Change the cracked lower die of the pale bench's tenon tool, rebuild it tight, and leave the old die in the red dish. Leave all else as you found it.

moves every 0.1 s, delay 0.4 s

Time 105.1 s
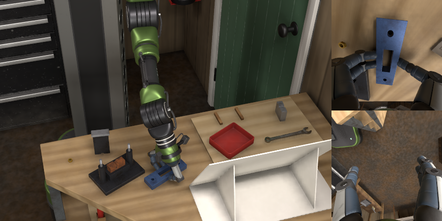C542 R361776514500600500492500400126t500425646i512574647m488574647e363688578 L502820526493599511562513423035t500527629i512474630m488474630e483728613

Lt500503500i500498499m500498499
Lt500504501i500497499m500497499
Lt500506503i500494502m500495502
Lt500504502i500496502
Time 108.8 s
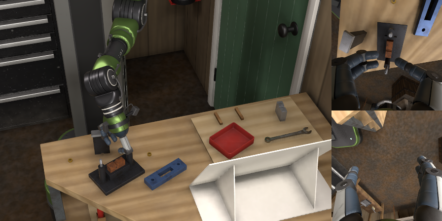C542 R361776514500600500492500400126t500425646i512574647m488574647e363688578 L464792528494600508563510423031t500525629i512476631m488476631e472732623

L500531501
L500531501t500496500i500504500m500504500
L500527501t500495500i500505500m500505500
L500523501t500495500i500505500m500505500
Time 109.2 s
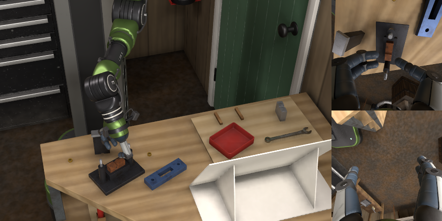C542 R361776514500600500492500400126t500425646i512574647m488574647e363688578 L464799528494600508563510423031t500525629i512476631m488476631e472731622

L500514501t500495500i500505500m500505500
Lt500495500i500505500m500505500
L500501501t500501500i500505500m500505500
Lt500499500i500501500m500501500
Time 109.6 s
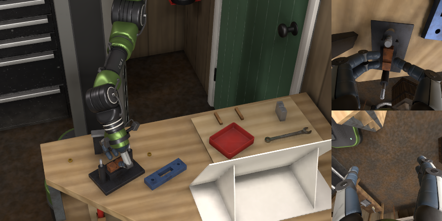C542 R361776514500600500492500400126t500425646i512574647m488574647e363688578 L464809528494600508563510423022t500520629i512481631m488481631e471731620

Lt500492496i500505497m500505497
Lt500485491i500509495m500509495
Lt500481487i500513493m500513493
Lt500483488i500513493m500513493
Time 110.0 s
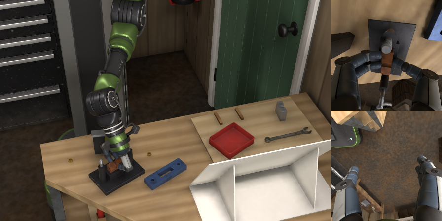C542 R361776514500600500492500400126t500425646i512574647m488574647e363688578 L464811528494600508563510423017t500519630i512484631m488484631e471731620

L500493501i500514493m500514493
L500487501t500484490
L500481501
L500478501
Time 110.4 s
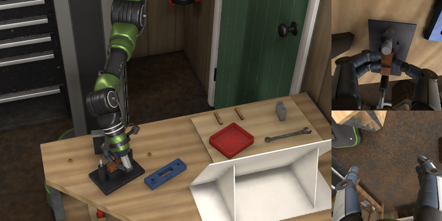C542 R361776514500600500492500400126t500425646i512574647m488574647e363688578 L464811528494600508563510423013t500515628i512484630m488484630e471731620

L500478502
L500481501
L500487501
hold
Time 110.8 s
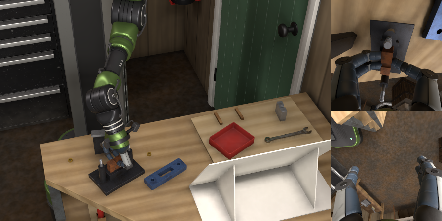C542 R361776514500600500492500400126t500425646i512574647m488574647e363688578 L464807528494600508563510423013t500515628i512485630m488484630e472731621

hold
hold
L501488501
L502476502
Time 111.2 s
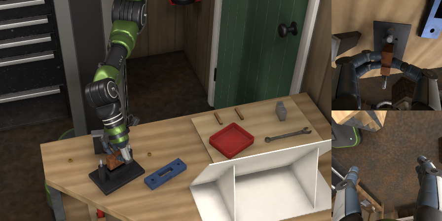C542 R361776514500600500492500400126t500425646i512574647m488574647e363688578 L464802528494600508563510423013t500515628i512485630m488484630e472731622

L506459503
L512448505500498501500
L523442509500496501500
L533443513500495501500
L544449517501493500500
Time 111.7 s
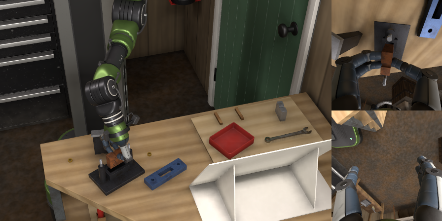C542 R361776514500600500492500400126t500425646i512574647m488574647e363688578 L464798528494600508563510423013t500515628i512485630m488484630e472732623

L552457520501492500500
L559467522501491500500
L563475523501490500500
L566482524501489500500
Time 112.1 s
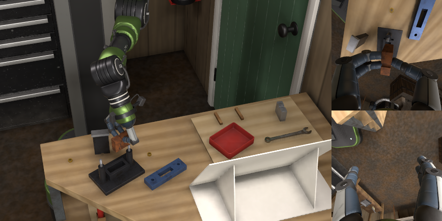C542 R361776514500600500492500400126t500425646i512574647m488574647e363688578 L472779531493600507566510425013t500515628i512485630m488485630e475733627

L567488525501489500500
L567493525501489500500
L567497525501489500500
L567501525500489500500
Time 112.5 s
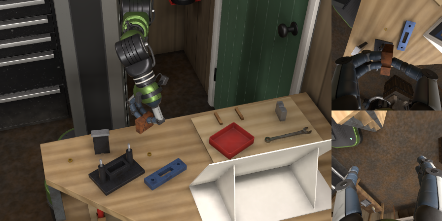C542 R361776514500600500492500400126t500425646i512574647m488574647e363688578 L492769538492599507573511433013t500515628i512485630m488485630e479734630

L567506525500489500500
L566511524500489500500
L564517524501490500500t500485491i500514492m500514492
L560525523501490500500
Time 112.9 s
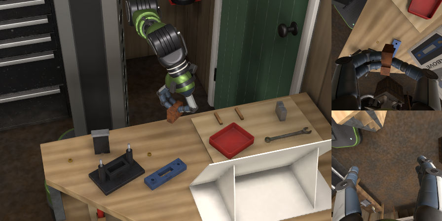C542 R361776514500600500492500400126t500425646i512574647m488574647e363688577 L515767546490599507581512443013t500515628i512485630m488485630e483734633

L556533521500491500500
L548543518500492499500
L540551515500493499500
L528556511500495499500
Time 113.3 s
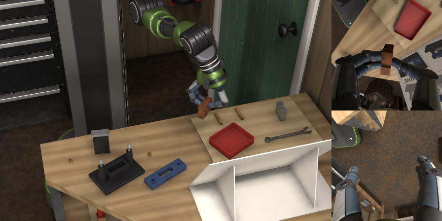C542 R361776514500600500492500400126t500425646i512574647m488574647e363688577 L537772554488599506588513454013t500515628i512485630m488485630e488734633

L518555508
L509545505
L503533503
L500518501
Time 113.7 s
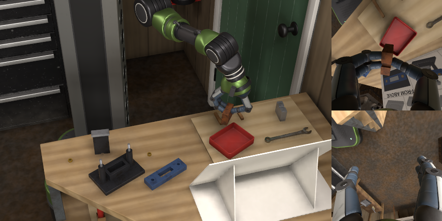C542 R361776514500600500492500400126t500425646i512574647m488574647e363688577 L554787560487599505592514462013t500516628i512485630m488485630e492733632

hold
hold
hold
hold
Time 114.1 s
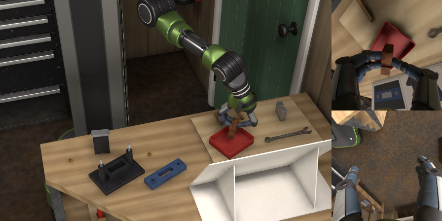C542 R361776514500600500492500400126t500425646i512574647m488574647e363688577 L557802561487599505592514464013t500516628i512485630m488485630e493732631

hold
hold
L498497501500499500500
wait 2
Lt500485491m500515491
hold
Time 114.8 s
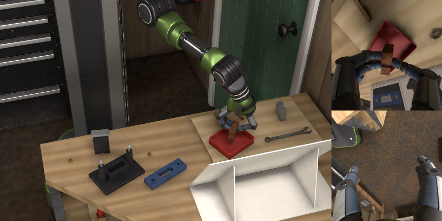C542 R361776514500600500492500400126t500425646i512574647m488574647e363688577 L557804561488599505592513464013t500516628i512485630m488485630e493732631

hold
L499506501
L499515501499500499500
L499520501
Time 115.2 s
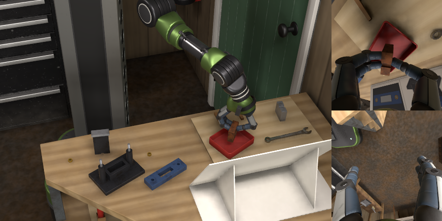C542 R361776514500600500492500400126t500425646i512574647m488574647e363688577 L557804561487599505593514465013t500516628i512485630m488485630e493732631

L499518501
L499511501
L499505502t500488494i500511495m500511494
Lt500496498i500504498m500504498
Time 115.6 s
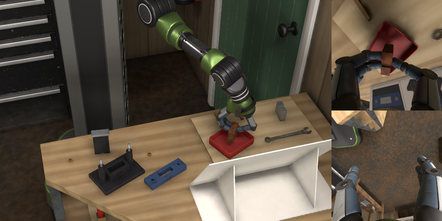C542 R361776514500600500492500400126t500425646i512574647m488574647e363688577 L557807561488599505593513464013t500516628i512485630m488485630e494732631

Lt500501500i500499500m500499500
Lt500502500i500498500m500498500
Lt500503500i500497500m500497500
Lt500504500i500496500m500496500
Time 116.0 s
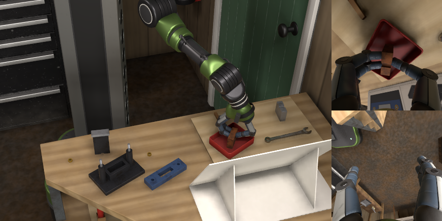C542 R361776514500600500492500400126t500425646i512574647m488574647e363688577 L557811561488599504593513464014t500516628i512485630m488485630e494732630

Lt500507500i500494500m500494500
Lt500505500
hold
L499497501
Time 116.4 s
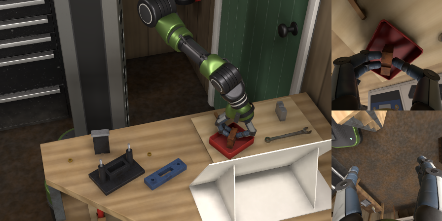C542 R361776514500600500492500400126t500425646i512574647m488574647e363688577 L557811561488599504593512464021t500520629i512481630m488481630e494732630

L499492501t500500501
L499485501
L499478501
L507474507500498500500
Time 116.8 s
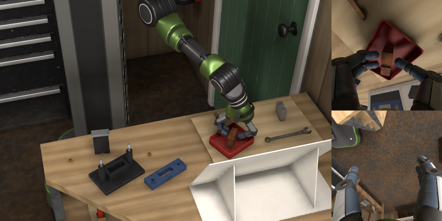C542 R361776514500600500492500400126t500425646i512574647m488574647e363688577 L557811561488599504593513464031t500525629i512476630m488476630e494732630

L521473517500493499500
L537477528500488499500
L547486536500484499500
L553494540500482499500
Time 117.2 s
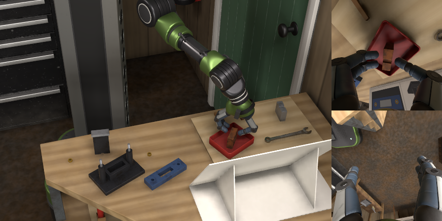C542 R361776514500600500492500400126t500425646i512574647m488574647e363688577 L557805561488599504593512465031t500525630i512476630m488476630e493733631

L554499541500482499500
L555502542500481499500
L555502542500481499500
L552504541500482499500
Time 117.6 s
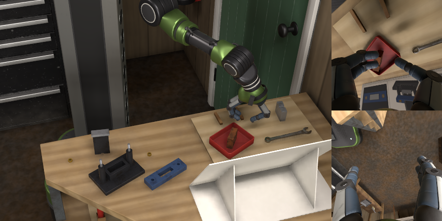C542 R361776514500600500492500400126t500425646i512574647m488574647e363688577 L571800572489599502597511480031t500525630i512476630m488476630e497732632

L548505538500484498500
L540507532501486498500
L528508523501490499500
L517507514500494499500
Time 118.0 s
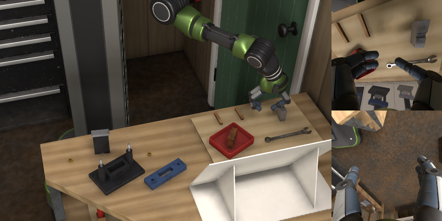C542 R361776514500600500492500400126t500425646i512574647m488574647e363688577 L590801585489599499599511502031t500525630i512476630m488476630e507729632

L507504508
L502501503500499499500
hold
hold
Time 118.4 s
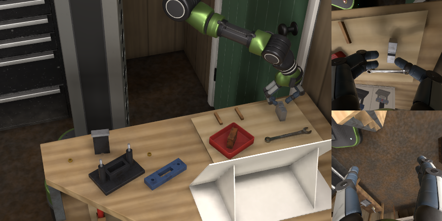C542 R361776514500600500492500400126t500425646i512574647m488574647e363688577 L602804594490599498598510515031t500525630i512476630m488476630e515726631

hold
L499507502
L499515503t500495500i500504500m500504500
L499520503i500505500m500505500
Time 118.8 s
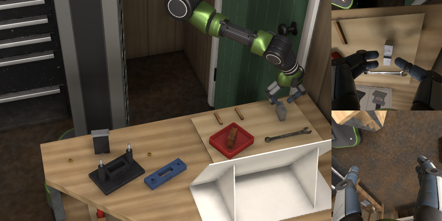C542 R361776514500600500492500400126t500425646i512574647m488574647e363688577 L602805595490600498598510516031t500525630i512476630m488476630e516725631

L499519502t500495500i500505500m500505500
L499513501t500495500i500505500m500505500
Lt500495500i500505500m500505500
Lt500495500i500505500m500505500
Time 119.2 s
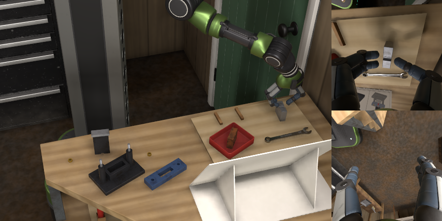C542 R361776514500600500492500400126t500425646i512574647m488574647e363688577 L602809595490600498598510516025t500521630i512479630m488479630e517725631

Lt500497498i500502499m500502499
Lt500490493i500507496m500507496
Lt500483488i500512493m500512493
Lt500482488i500513493m500513493
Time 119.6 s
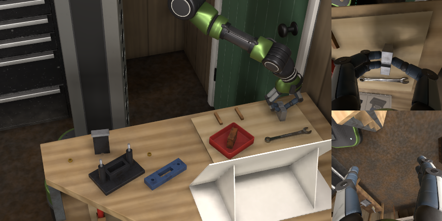C542 R361776514500600500492500400126t500425646i512574647m488574647e363688577 L602812595491600498598510516016t500517630i512483631m488483631e518724630

Li500514493m500514493
hold
hold
L499489501
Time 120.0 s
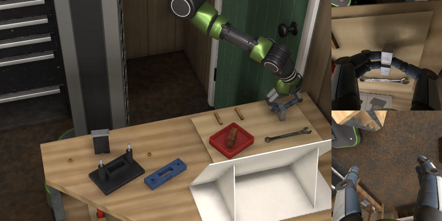C542 R361776514500600500492500400126t500425646i512574647m488574647e363688577 L602813595490600498598510516014t500515628i512484630m488484630e518724630

L498478501
L497460499500501500500
L493446498
L487438495500503500500
L480435492500504500500
L472437488500506500500
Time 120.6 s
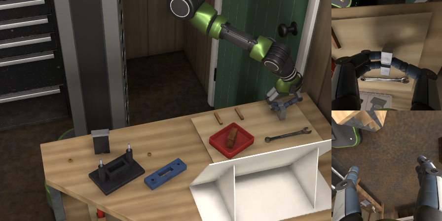C542 R361776514500600500492500400126t500425646i512574647m488574647e363688577 L602809595490600498598510516013t500515628i512484630m488484630e516725631

L465441484500508500500
L458448481500509501500
L452455478500510501500
L447462476500512501500
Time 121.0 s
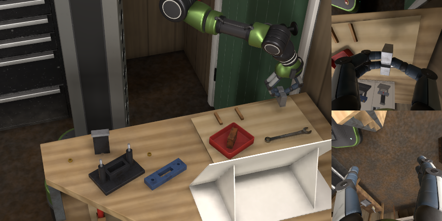C542 R361776514500600500492500400126t500425646i512574647m488574647e363688577 L598789593491600499599509513013t500515628i512484630m488484630e508729633

L443469474500513501500
L440475473500513501500
L438481472500513501500
L438486471499513501500
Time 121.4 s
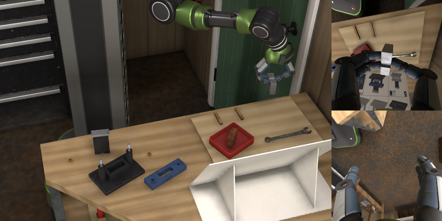C542 R361776514500600500492500400126t500425646i512574647m488574647e363688577 L584772586491600500600509503013t500515628i512484630m488484630e500732634

L437490471499514501500
L437493471500514501500
L436495471500514500500
L436497471500514500500
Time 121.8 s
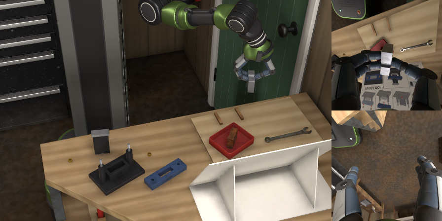C542 R361776514500600500492500400126t500425646i512574647m488574647e363688577 L564765577491600502599509488013t500515628i512484630m488484630e491734636

L436498471499514501500t500484490m500514492
L437499471499514501500
L437498471499514501500
L437498471500514501500
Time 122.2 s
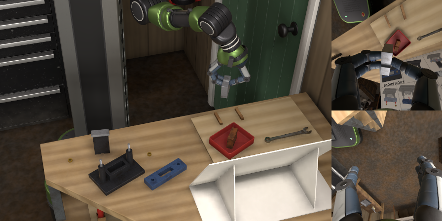C542 R361776514500600500492500400126t500425646i512574647m488574647e363688577 L543763566491600503595509472013t500515628i512484630m488484630e485735638

L436499471500513501500
L436501470500513501500
L437503470499514501500
L437506471499514501500
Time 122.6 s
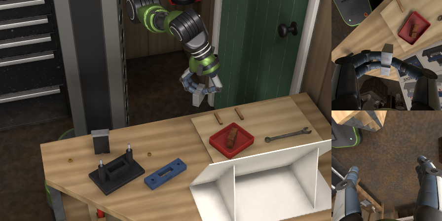C542 R361776514500600500492500400126t500425646i512574647m488574647e363688577 L522763556492600504590509456013t500515628i512484630m488484630e481735638

L438510472499514501500
L439516472499513500500
L442522473499512500500
L446531475500512501500
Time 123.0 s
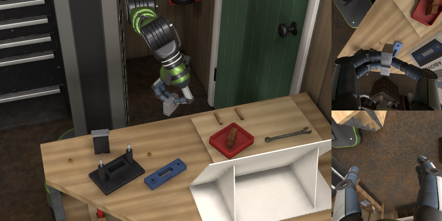C542 R361776514500600500492500400126t500425646i512574647m488574647e363688577 L501764546492600506581510443013t500515628i512484630m488484630e479734634

L450538477500511501500
L458547481500509501500
L466553485499507501500
L476556490499505501500
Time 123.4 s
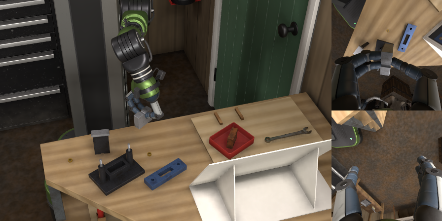C542 R361776514500600500492500400126t500425646i512574647m488574647e363688578 L481770536494600507572509431013t500515628i512484630m488484630e475733628

L484553494
L492543497499502500500
L497531499t500485491i500514492
L499517500
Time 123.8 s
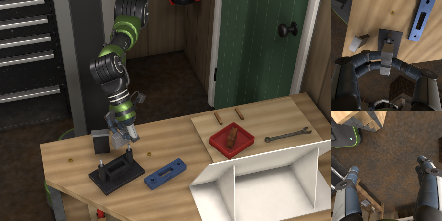C542 R361776514500600500492500400126t500425646i512574647m488574647e363688578 L467787530494599508564510424013t500515628i512484630m488484630e472732624

L500507501
hold
hold
hold
